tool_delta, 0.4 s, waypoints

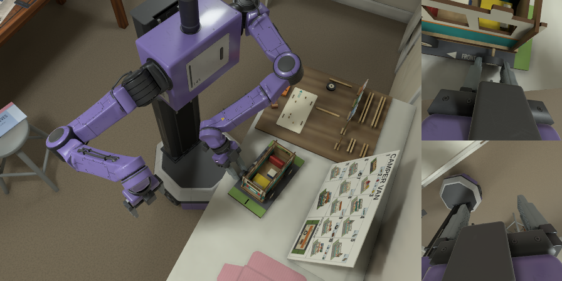R -220 1068 395, 0 100 0, -71 0 -70, 94. L 74 1264 577, 49 77 -40, -64 0 -77, 38. Base. Camera 1298, -2 87 49, 100 3 0

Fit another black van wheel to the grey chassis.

R500500500 L503500505500496500490 B500500500
